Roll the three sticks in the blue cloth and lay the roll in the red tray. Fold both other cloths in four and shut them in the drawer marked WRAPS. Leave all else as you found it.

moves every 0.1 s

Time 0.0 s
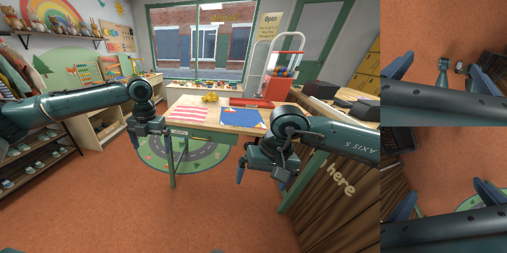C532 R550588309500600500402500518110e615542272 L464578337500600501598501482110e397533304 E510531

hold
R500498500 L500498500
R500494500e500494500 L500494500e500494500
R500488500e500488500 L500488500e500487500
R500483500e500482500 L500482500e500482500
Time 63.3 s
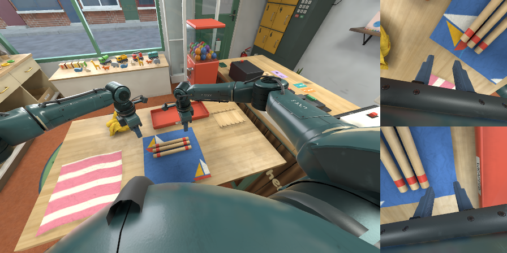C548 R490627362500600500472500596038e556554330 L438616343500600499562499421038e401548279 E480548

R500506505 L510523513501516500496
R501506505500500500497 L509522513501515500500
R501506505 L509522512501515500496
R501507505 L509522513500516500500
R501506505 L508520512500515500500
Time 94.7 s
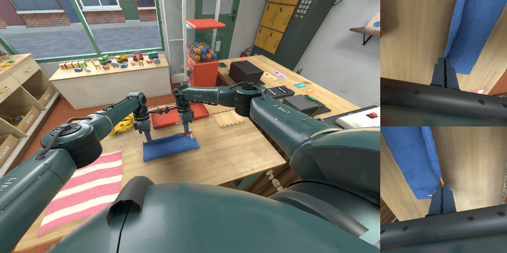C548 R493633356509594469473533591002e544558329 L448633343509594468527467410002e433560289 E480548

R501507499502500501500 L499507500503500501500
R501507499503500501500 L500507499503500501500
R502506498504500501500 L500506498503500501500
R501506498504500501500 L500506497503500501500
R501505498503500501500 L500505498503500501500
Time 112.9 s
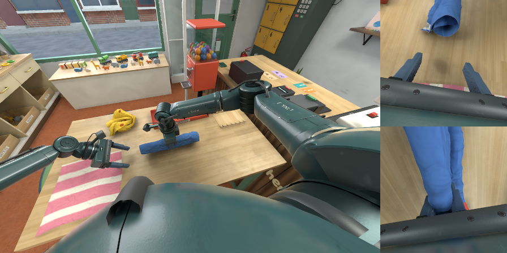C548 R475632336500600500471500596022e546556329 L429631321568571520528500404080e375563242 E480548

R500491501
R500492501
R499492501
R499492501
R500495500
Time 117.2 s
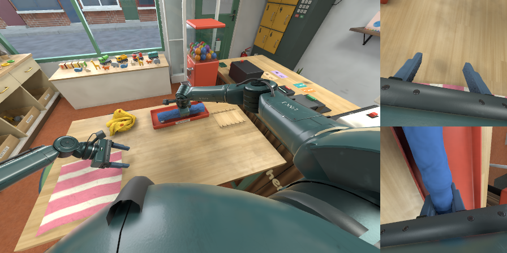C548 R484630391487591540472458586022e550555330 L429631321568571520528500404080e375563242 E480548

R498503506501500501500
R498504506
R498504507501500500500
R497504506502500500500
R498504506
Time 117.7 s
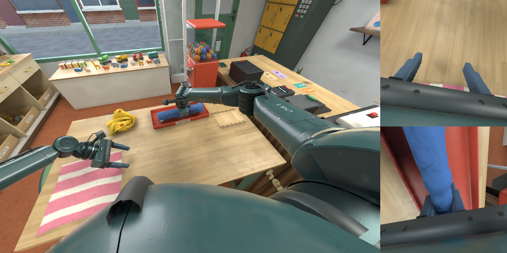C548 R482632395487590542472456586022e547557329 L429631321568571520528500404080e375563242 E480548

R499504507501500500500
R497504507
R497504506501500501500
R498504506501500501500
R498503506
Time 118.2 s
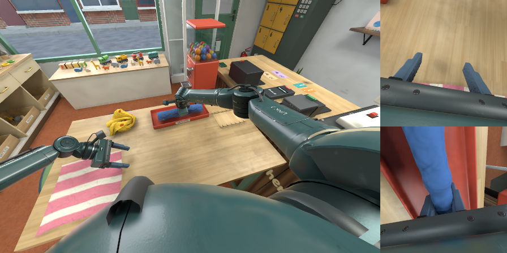C548 R481635398486589543473455585022e542559328 L429631321568571520528500404080e375563242 E480548

R498502505501500500500
R498502505
R499502504501500500500
R499501505
R499502505
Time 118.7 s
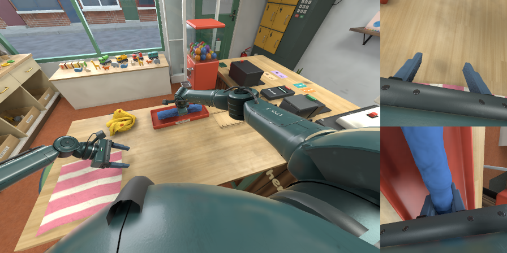C548 R480636401486589544473454584022e539561327 L429631321568571520528500404080e374563242 E480548

R498503505501500500500
R499503504
hold
hold
hold
R500501500499500500510
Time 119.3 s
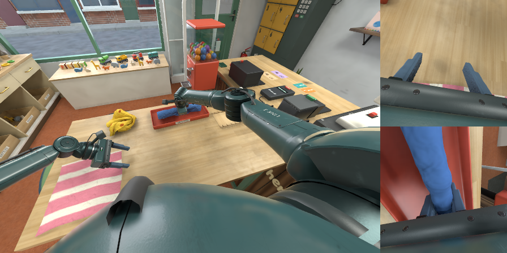C548 R480636403486588545473453584022e536561327 L429631321568571520528500404080e375563242 E480548

R500499499498500500511
R501498499498500499500
R501497499498500499522
R500497499498500500500
R500497498498500500533
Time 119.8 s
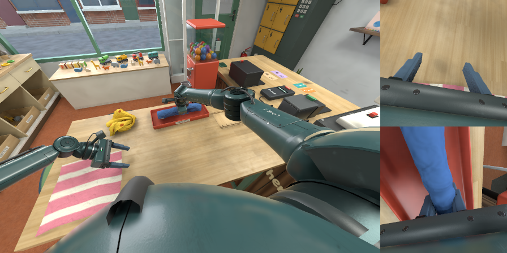C548 R480635402486590541472457586028e536561327 L429631321568571520528500404080e375563242 E480548

R501496498
R501497499499500499533
R501497499498500499500
R500497498498500500517
R501498498498500500500
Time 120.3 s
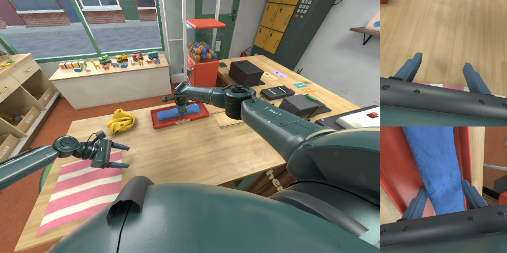C548 R481633401487591538472459587068e536560327 L429631321568571520528500404080e375563242 E480548

R501499498498500499500
R501499498498500499500
R500499498498500499500
hold
R500500499499500500503
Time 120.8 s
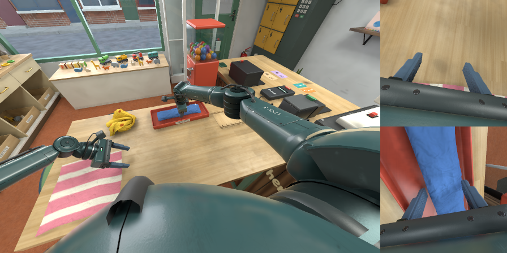C548 R481633400488593536471462588068e535559327 L429631321568571520528500404080e375563242 E480548

hold
hold
hold
hold
R501496498
R501491497
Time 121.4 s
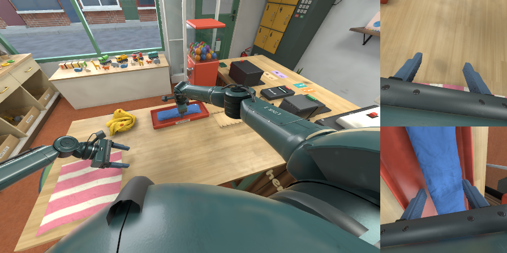C548 R481633400488593535471463588071e536559327 L429631321568571520528500404080e375563242 E480548

R501489496499500500500
R501490496
R501490496499500499500
R501490496498500499500
R501490496
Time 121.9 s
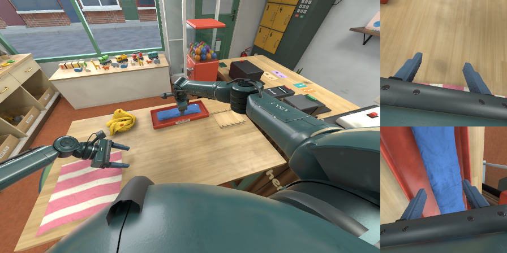C548 R482627398489594533471465589071e540555329 L429631321568571520528500404080e375563242 E480548

R501489496499500500500
R501485491498500500500
R502481486498500499500
R502478484498500499500
R502480485498500499500
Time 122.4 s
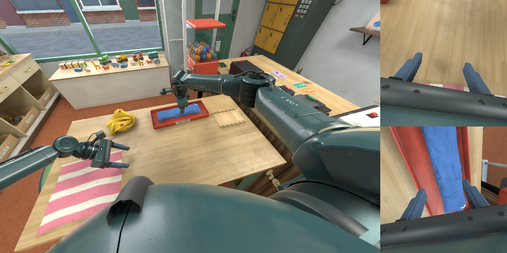C548 R483618392490595531470468590071e547550331 L429631321568571520528500404080e375563242 E480548

R501488491498500500500
R500496497
hold
hold
R509493486497500499497 L495494506502499504497
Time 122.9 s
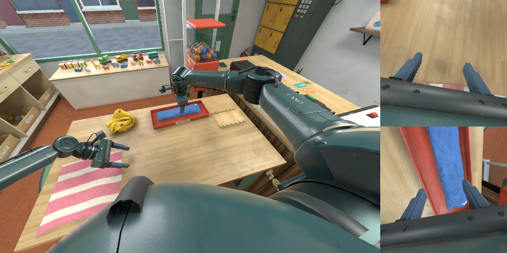C548 R483615390490595529470469590071e549548331 L429631321568571520528500404080e375563242 E480548

R517485472493501498495 L491489513504498509500
R521481467492501498500e529484500 L489486516504497511500
R521482467491501497495 L489487515504497511497
R521482466491501497500 L489487515504497511500
R521482466491501497495 L489487514504497511500
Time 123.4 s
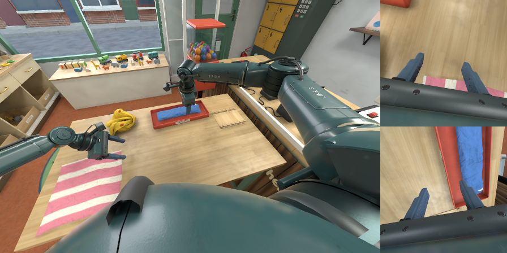C548 R492607376494598518471481594061e563542331 L424625327554579528532511406074e373556244 E480548

R521482466491501497500 L489486515504497511500
R521481466491501497495 L489486515504497511496
R521481466491501498500 L489487515504498511500e501485509
R520482466492501498497 L489487516504498511495e501484508
R518486470495500498500 L487489523504497512500
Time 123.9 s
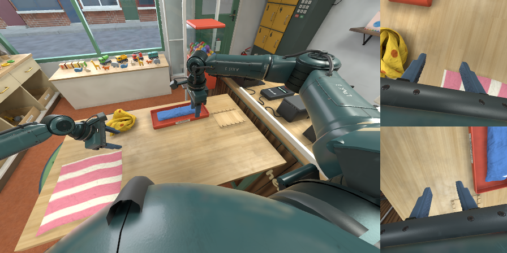C548 R504596356499600502472498596048e575537328 L417617337534586537532526409065e373549248 E480548

R516489474 L485492531504496513494
R514491478 L484494535504496514500
R514492478499500500495 L484494535504497514496
R514492477 L484493534503497514500
R514491477 L483492535503496514495e519492527
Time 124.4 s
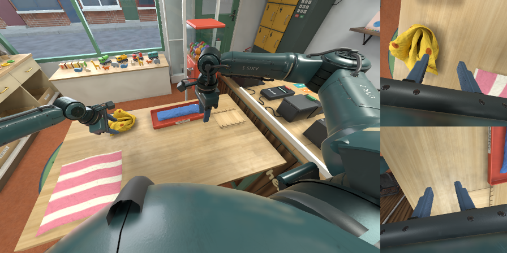C548 R512591343500600500471500596043e585535323 L409613354509589545530540414055e380546260 E480548

R514491478 L484492535504496514500e520492526
R513492479 L485492532504497513500e520496524
R509495487 L491495520503498508500e513499515
R503498496500500500497 Le504498504
hold
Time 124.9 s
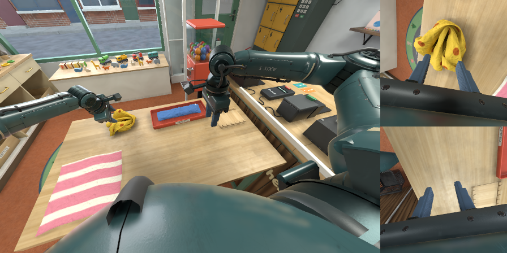C548 R518587335500600500471500596039e592534320 L403610367491587549526550417050e388543270 E480548

L500501500500500500500
R500501500 L500501500
hold
hold
hold
L498502499500494497500
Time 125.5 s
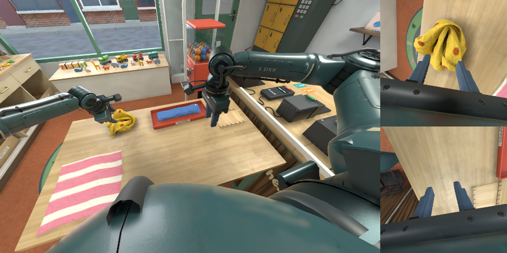C548 R518588335500600500471500596040e592534320 L403611367491587549526550417050e388544270 E480548

L496504498500487493500
L495505497500484491500
L495504497501484492500
L495505498501485492500
L496504498501485492497
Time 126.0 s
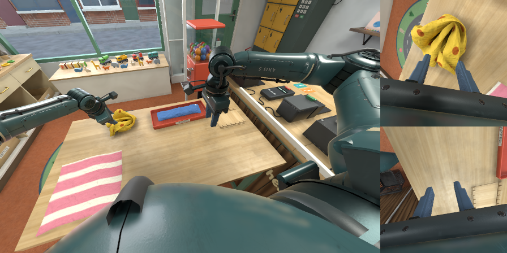C548 R518588335500600500471500596040e592534320 L401613366491587548554545428050e387546269 E480548

L495504498500484492500
L495504497500484492500
L496505497501485491500
L495505498501485491500
L495505498500484492500
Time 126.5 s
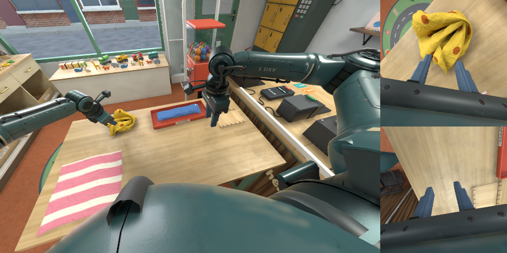C548 R518588335500600500471500596040e592534320 L398615365491588546578535448047e387548268 E480548

L496504498500484492500e500500500
L496504497501484492500
L494504497501485492500
L495505497500485492500
L495505498500484491500
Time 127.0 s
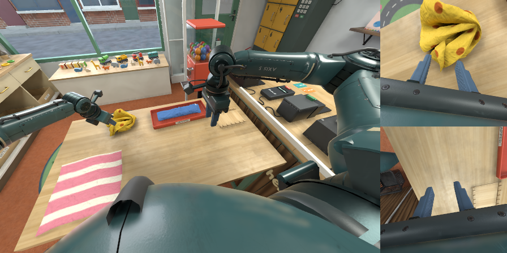C548 R518587335500600500471500596040e592534320 L395617363491589544594522474047e387549267 E480548

L496504498501485492500
L496503498501486493500
L498502499500491495500
L499501500
hold
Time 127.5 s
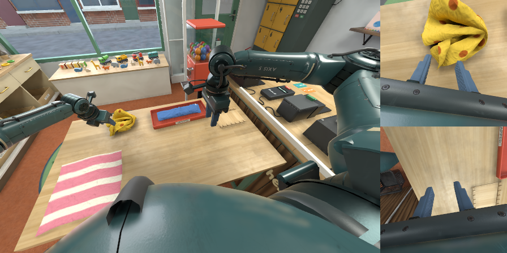C548 R518587335500600500471500596040e592534320 L394619362493590543599511494047e386551267 E480548

hold
L500504503501496499497
L500508505501493497496
L500510507501491496500
L499510507501491495500
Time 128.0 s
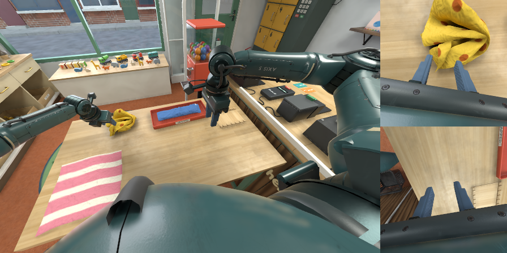C548 R518587335500600500471500596040e592534320 L394621364492590543600507503043e388553268 E480548

L500510507501491495500
L499509506501491496500
L500507505
L499507503
L499506503500500500500
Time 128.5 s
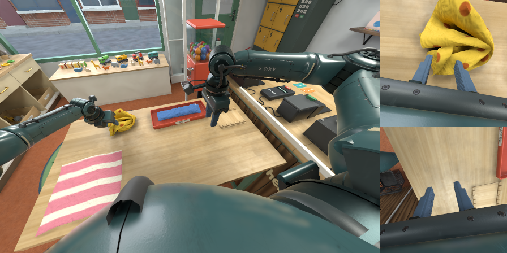C548 R518587335500600500471500596040e592534320 L394626367493590543599502514043e392556271 E480548

L499506503
L499506503
L499507503
L499506503
L499506502
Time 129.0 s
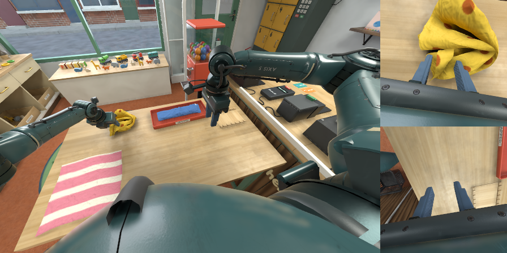C548 R518587335500600500471500596040e592534320 L393630369493590543599501514043e396558273 E480548

hold
L500501501
hold
hold
hold
L500500500500500500493
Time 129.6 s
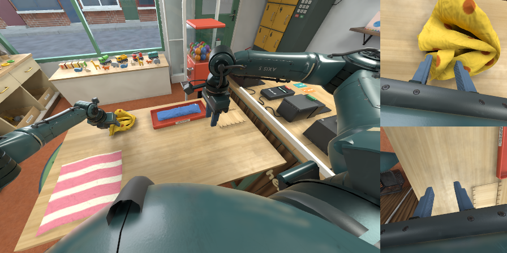C548 R518587335500600500471500596040e592534320 L393630369493590543599501514043e396559274 E480548

hold
hold
L500500500500500500497
hold
hold
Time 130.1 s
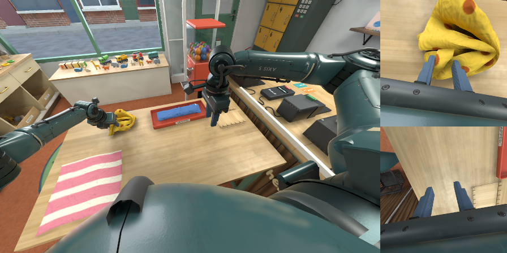C548 R518587335500600500471500596040e592534320 L393630369493590543599501514033e396559274 E480548

L500500500500500500497
hold
hold
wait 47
L500500500500500500494
hold
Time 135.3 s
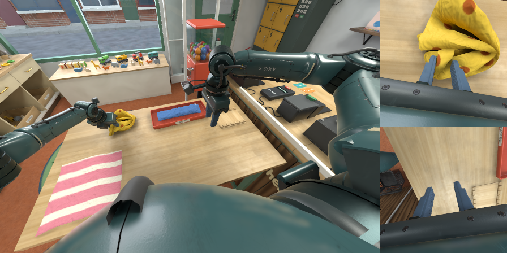C548 R518587335500600500471500596040e592534320 L393630369493590543599501514025e396559274 E480548

L500500500500500500497
hold
L500500500500500500497
hold
L500500500500500500497
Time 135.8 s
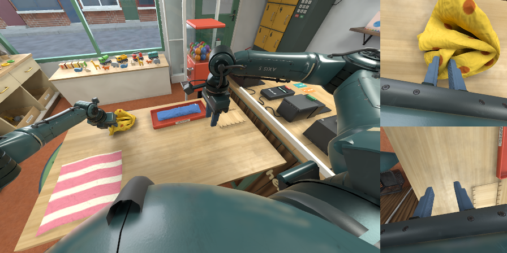C548 R518587335500600500471500596040e592534320 L393630369493590543599501514019e396559274 E480548

hold
L500500500500500500496
hold
L500500500500500500495
hold
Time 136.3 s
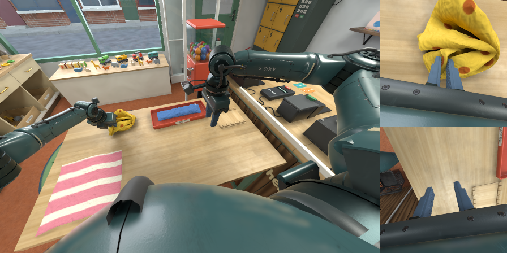C548 R518587335500600500471500596040e592534320 L393630369493590543599501514011e396559274 E480548

L500500500500500500495
L500500500500500500495
hold
L500500500500500500495
hold
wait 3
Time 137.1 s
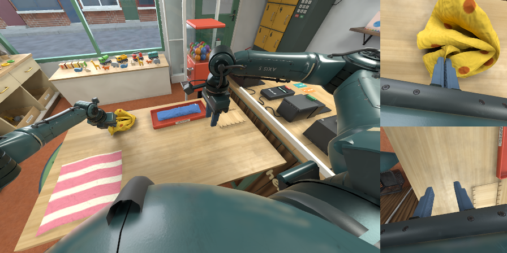C548 R518587335500600500471500596040e592534320 L393630369493590543599501514002e396559274 E480548

hold
hold
hold
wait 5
L502491497e493491497
L503482494
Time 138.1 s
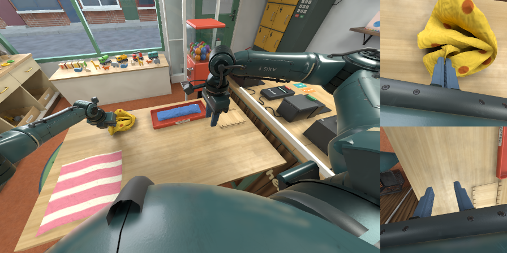C548 R518587335500600500471500596040e592534320 L393628368492590543599502514002e395558273 E480548

L503478493
L504479494
L504479494
L504478494
L504479494
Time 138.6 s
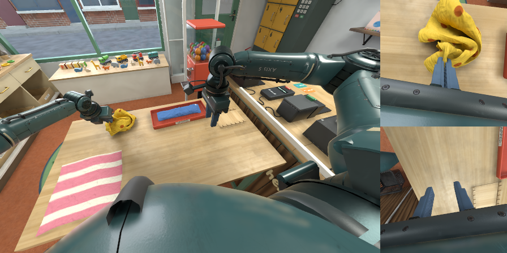C548 R518588335500600500471500596040e592534320 L395616365492590543599502514002e388551269 E480548

L504477494
L507474492501502500500e489484492
L508469490502504499500
L510468489502505499500
L510468489502505499500
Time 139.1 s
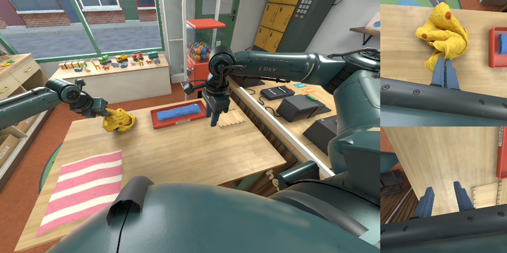C548 R518587335500600500471500596040e592534320 L399601360495589546600501508002e382543263 E480548

L511467489502505500500
L511467489502505500500
L511467489502506500500
L510467489502506499500e493485489
L510467489502505499500e494483490
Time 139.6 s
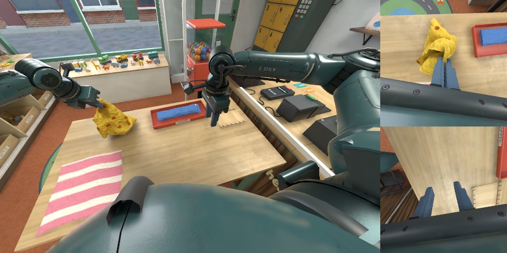C548 R518587335500600500471500596040e592534320 L405583354500586550600500499002e377536257 E480548

L510468489502505500500
L511468489502505500500
L511467489502506499500
L515470488503506499500
L520474486503506499500
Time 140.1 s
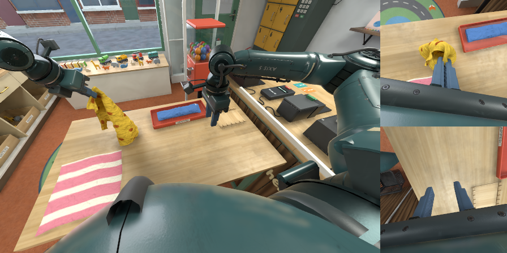C548 R518587335500600500471500596040e592534320 L412565347506584554599500489002e375530251 E480548

L522475486504507499500
L522475486504507498500
L522476486504507498500
L522476486504507499500
L522475485504507499500e498490493
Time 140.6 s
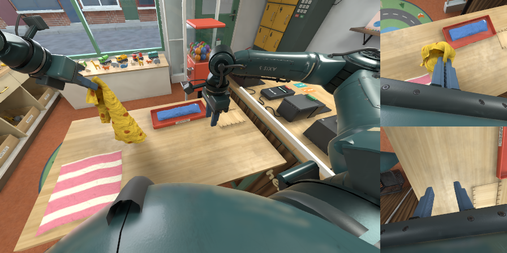C548 R518587335500600500471500596040e592534320 L424552340515579559597499476002e373527247 E480548

L522475485504506499500
L522476486504507498500
L522476486504507498500
L522475486504507499500
L522475485504507499500
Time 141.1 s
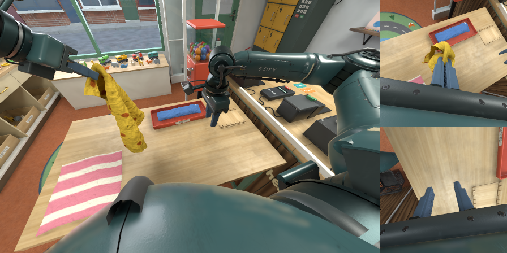C548 R518588335500600500471500596040e592534320 L435539332524574563593500464002e373523245 E480548

L522475485504507499500
L520477486504506499500
L513486492503504499500
hold
hold
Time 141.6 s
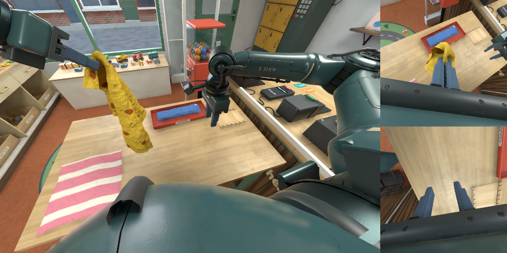C548 R518587335500600500471500596040e592534320 L442532327530571564591500458002e373520245 E480548

L500500500
hold
hold
hold
hold
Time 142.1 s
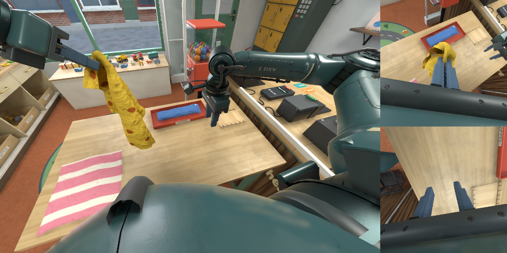C548 R518587335500600500471500596040e592534320 L442532327530571564591500458002e373520245 E480548

hold
hold
hold
hold
hold
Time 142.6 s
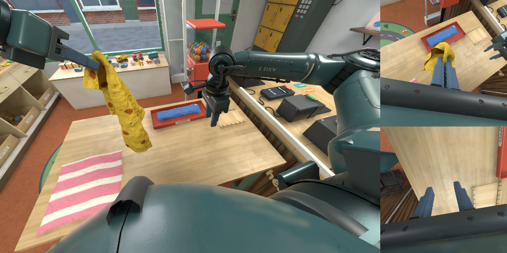C548 R518587335500600500471500596040e592534320 L442532327530571564591500458002e373520245 E480548

hold
hold
hold
hold
hold
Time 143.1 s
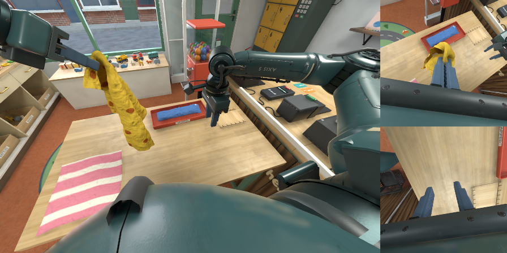C548 R518587335500600500471500596040e592534320 L442532327530571564591500458002e373520245 E480548

hold
hold
hold
hold
hold
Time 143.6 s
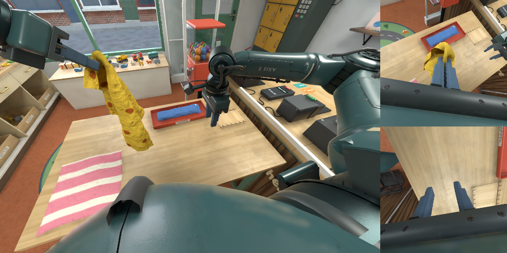C548 R518587335500600500471500596040e592534320 L442532327530571564591500458002e373520245 E480548

hold
hold
hold
hold
hold
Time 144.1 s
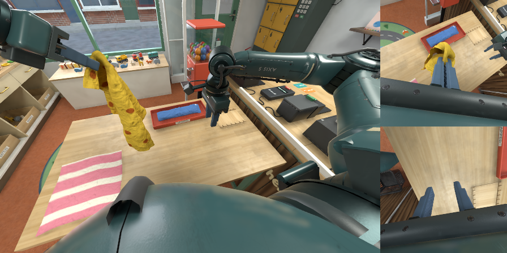C548 R518587335500600500471500596040e592534320 L442532327530571564591500458002e373520245 E480548

hold
hold
hold
hold
hold
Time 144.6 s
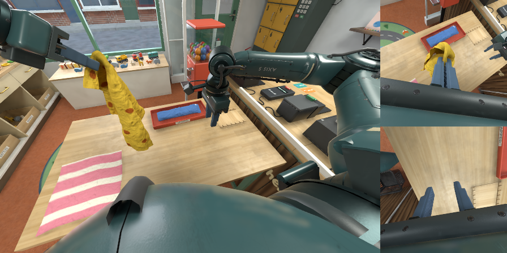C548 R518587335500600500471500596040e592534320 L442532327530571564591500458002e373520245 E480548

hold
hold
hold
hold
hold
